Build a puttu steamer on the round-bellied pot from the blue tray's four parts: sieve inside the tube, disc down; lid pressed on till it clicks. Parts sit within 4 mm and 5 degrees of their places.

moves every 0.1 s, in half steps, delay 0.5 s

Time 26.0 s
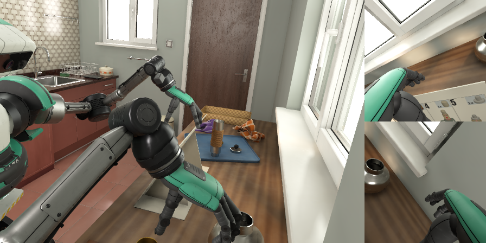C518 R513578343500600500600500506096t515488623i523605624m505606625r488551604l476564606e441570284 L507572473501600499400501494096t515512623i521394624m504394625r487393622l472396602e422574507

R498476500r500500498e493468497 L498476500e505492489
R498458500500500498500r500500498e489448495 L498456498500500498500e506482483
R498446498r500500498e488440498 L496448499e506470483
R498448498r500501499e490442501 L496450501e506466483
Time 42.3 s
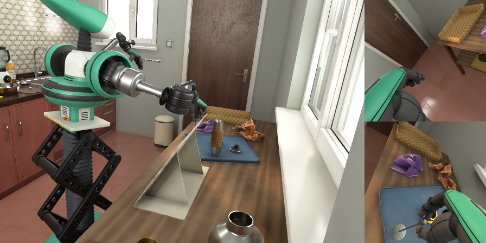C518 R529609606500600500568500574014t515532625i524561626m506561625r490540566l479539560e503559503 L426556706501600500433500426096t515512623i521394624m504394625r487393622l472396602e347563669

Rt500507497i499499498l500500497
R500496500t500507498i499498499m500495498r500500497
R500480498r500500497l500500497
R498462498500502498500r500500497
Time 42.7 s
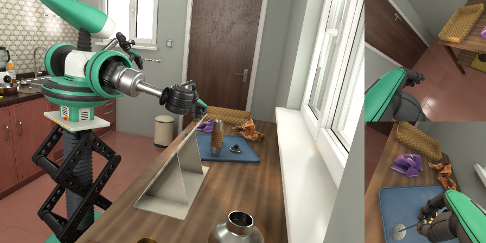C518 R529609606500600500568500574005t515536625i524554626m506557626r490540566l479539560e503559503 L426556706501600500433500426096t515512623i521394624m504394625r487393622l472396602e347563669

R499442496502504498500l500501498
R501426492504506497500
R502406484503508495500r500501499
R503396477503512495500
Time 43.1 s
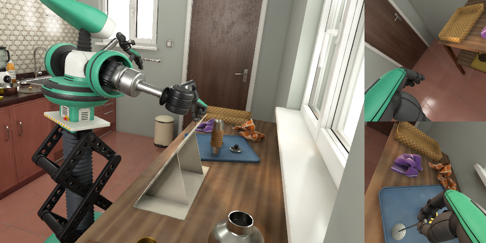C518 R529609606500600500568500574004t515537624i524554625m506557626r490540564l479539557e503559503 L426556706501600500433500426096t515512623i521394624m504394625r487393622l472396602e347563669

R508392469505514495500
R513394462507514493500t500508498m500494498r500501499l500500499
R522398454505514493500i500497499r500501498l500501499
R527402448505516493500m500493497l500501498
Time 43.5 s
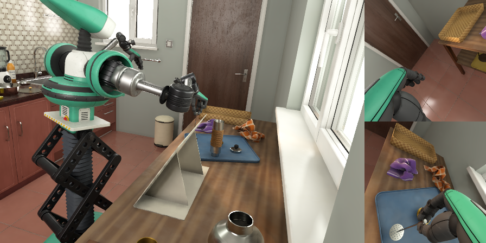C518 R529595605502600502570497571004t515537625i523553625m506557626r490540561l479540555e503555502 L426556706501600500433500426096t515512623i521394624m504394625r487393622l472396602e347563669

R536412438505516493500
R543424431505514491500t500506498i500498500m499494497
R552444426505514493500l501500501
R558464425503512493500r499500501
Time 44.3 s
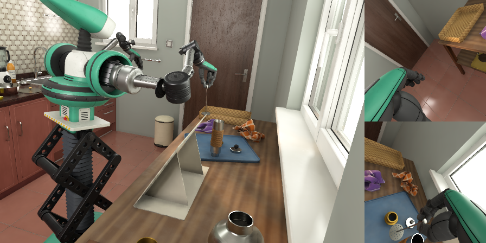C518 R539555586513599509582484555003t516537625i524553625m507557626r490542558l478541553e500544491 L426556707501600500433500426096t515512623i521394624m504394625r487393622l472396602e347563669

R502516498t499507498
hold
R498500500
hold
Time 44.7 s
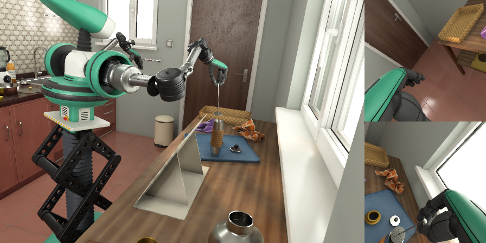C518 R550553573517598510585480548003t516537625i524553626m506556626r490542559l479541554e494541481 L426556706501600500433500426096t515512623i521394624m504394625r487393622l472396602e347563669

hold
R500502502
R500506502
R501510504
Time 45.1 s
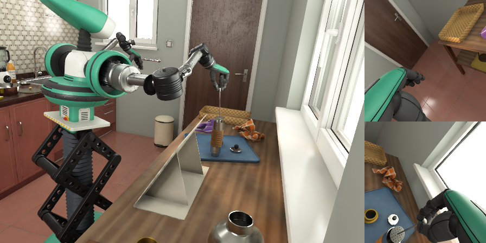C518 R551556571518598510586479547003t516537625i524553626m506556626r490542559l478540554e492540479 L426556706501600500433500426096t515512623i521394624m504394625r487393622l472396602e347563669

R499510504
R498510502
R498510500
R500510500
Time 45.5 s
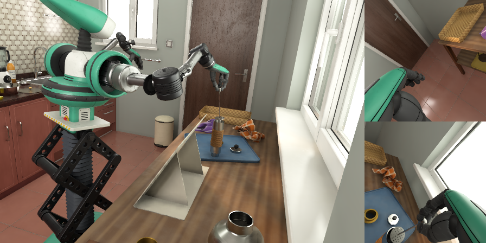C518 R551557571518598510586479547003t516537625i524553626m506556626r490542559l478540554e492540479 L426556706501600500433500426096t515512623i521394624m504394625r487393622l472396602e347563669

R500510500
R500510500
R500510500
R500508500
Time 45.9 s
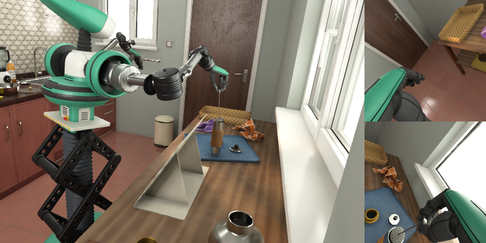C518 R551559572518598510586479547003t516537625i524553626m506556626r490542559l478540554e492540479 L426556706501600500433500426096t515512623i521394624m504394625r487393622l472396602e347563669

R500508498
hold
hold
hold
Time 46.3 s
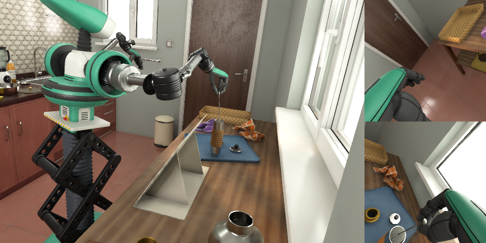C518 R551561572518598510586479547003t516537625i524553626m506556626r490542559l478540554e491540478 L426556706501600500433500426096t515512623i521394624m504394625r487393622l472396602e347563669

R500514502
R502532502498500502500
R507548503497500507500
R513556506497500508500
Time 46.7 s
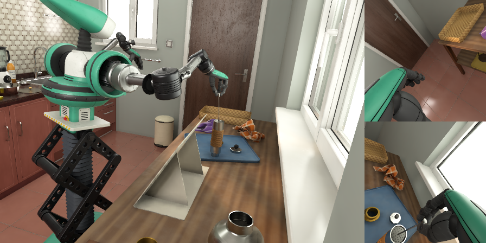C518 R551563572518598510586479547003t516537625i524553626m506556626r490542559l478540554e491539478 L426556706501600500433500426096t515512623i521394624m504394625r487393622l472396602e347563669

R517564508495500511500
R518568510494500513500
R518570510494500513500
R513568506495500509500
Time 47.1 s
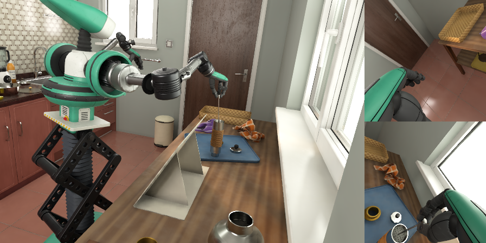C518 R552568572517598509586480547003t516537625i524553626m506556626r490542559l478540554e491540478 L426556706501600500433500426096t515512623i521394624m504394625r487393622l472396602e347563669

R507562503499500504500i499498499m500494497
R502552500t499508498
R500540500500500500500r500500499
R500528500t499507498i499499500
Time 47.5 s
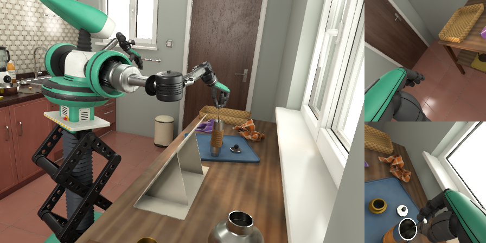C518 R554580574509599506587489548003t516537625i524553626m506556626r490542559l478540554e494543481 L426556706501600500433500426096t515512623i521394624m504394625r487393622l472396602e347563669

R498514500
Rr500500501
R500498500m500495498
hold
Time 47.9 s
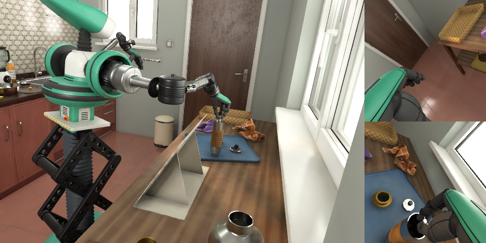C518 R556594575505600504587494548003t515537625i524552625m506556626r490542559l478540554e496546484 L426556706501600500433500426096t515512623i521394624m504394625r487393622l472396602e347563669

R500498500t499505498m500496498
Rt500502500i500499500m500498499
Rt500499500i500501500m500500499
Rt500499500i500502500m500501500
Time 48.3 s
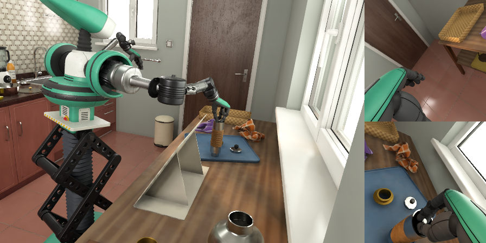C518 R556598574505600504587494548003t515537625i524553626m506556626r490541559l478540554e496546484 L426556706501600500433500426096t515512623i521394624m504394625r487393622l472396602e347563669

Rt500498500i500503500m500502500
Rt500498500i500503500m500502500
Rt500498500m500502500
Rt500500499i500504500m500500499r500499502l500500502
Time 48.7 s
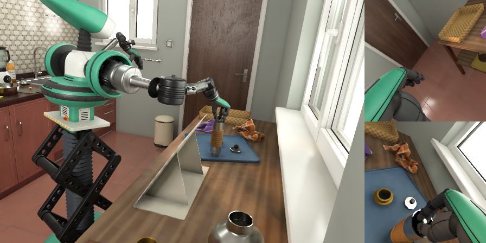C518 R556598575505600504587494548004t515537625i524553626m506557626r490541560l478540554e496546484 L426556706501600500433500426096t515512623i521394624m504394625r487393622l472396602e347563669

R500496500m500500499r500500502l500499504
R500476500t500495500i500508500m500505500r500501503
R498458502t500489500i500512499m500511500r500500503l501499503
R494454513t500484500i500516499m500516500l501500502
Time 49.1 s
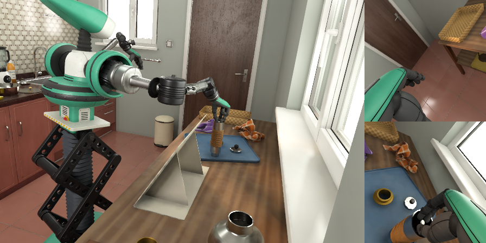C518 R556598575505600504587494548008t515534625i524556626m506559626r490541560l478540554e496546484 L426556706501600500433500426096t515512623i521394624m504394625r487393622l472396602e347563669

R488466528t500482500i500518500m500518500r500500502
R487490554498500502500t500481500i500518500m500518500r500500502l500500501e524516541
R489514576t500487500e531528562
R496534587498500502500r500499501
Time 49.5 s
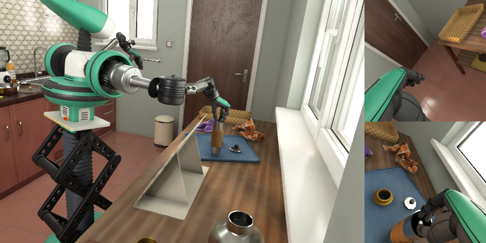C518 R556596575505600504587494548012t515533624i524560626m506560625r490541562l478539557e496546484 L426556706501600500433500426096t515512623i521394624m504394625r487393622l472396602e347563669

R506552586498500502500
R515564581498500502500
R525570573498500500500
R531578562498500500500
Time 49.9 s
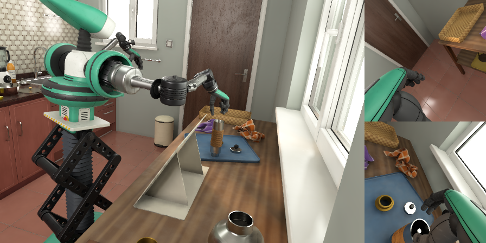C518 R554590581504600504588495548053t515513625i524581626m506581626r490541565l479539559e498548488 L426556706501600500433500426096t515512623i521394624m504394625r487393622l472396602e347563669

R534584552498500500500
R530586540500500500500
R524586527500500500500
R516572512
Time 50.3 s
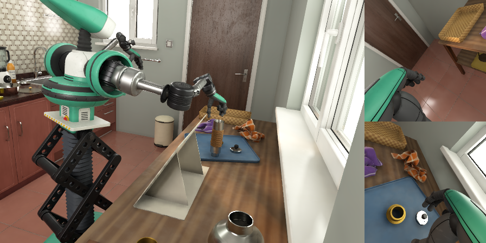C518 R555600599502600502588498548066t515506624i524587625m506587625r490540566l478539559e504556506 L426556707501600500433500426096t515512623i521394624m504394625r487393622l472396602e347563669

R508552503
R504526499
hold
hold
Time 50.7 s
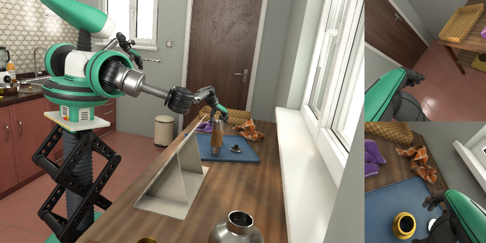C518 R562618611500600500587500548066t515506624i524587625m506587625r490540566l478539559e505564521 L426556707501600500433500426096t515512623i521394624m504394625r487393622l472396602e347563669

hold
hold
R500514498
R497528496
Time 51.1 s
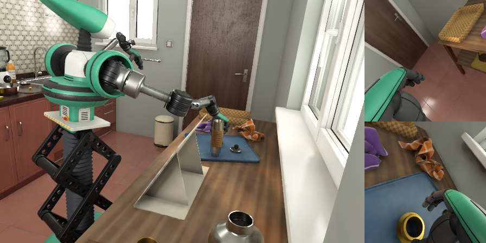C518 R564629613500600500587500549066t515506624i524587625m506587625r490540566l478539559e503568526 L426556706501600500433500426096t515512623i521394624m504394625r487393622l472396602e347563669

R497538496
R500540498
R500536500
R498526500
hold
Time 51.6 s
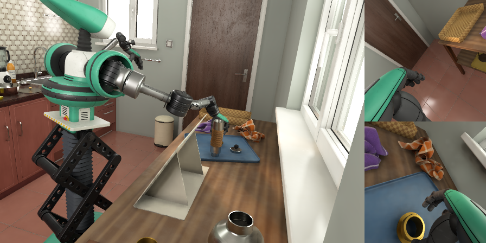C518 R564631612500600500587500548066t515506624i524587625m506587625r490540566l478539559e503569526 L426556706501600500433500426096t515512623i521394624m504394625r487393622l472396602e347563669

R500502500
hold
hold
Rt500504500i500496500m500497500
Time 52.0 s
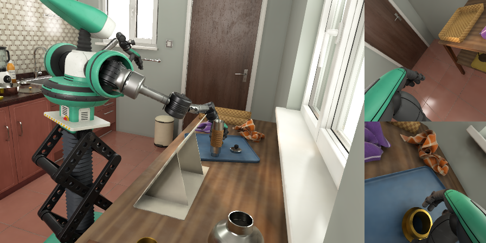C518 R564639612500600500587500549066t515506624i524587625m506587625r490540566l478539559e502571527 L426556706501600500433500426096t515512623i521394624m504394625r487393622l472396602e347563669

Rt500506500i500494500m500495500
Rm500495500
Rt500505500i500495500m500499500
Rt500499500i500495500
Ri500495500
Rt500501500i500499500
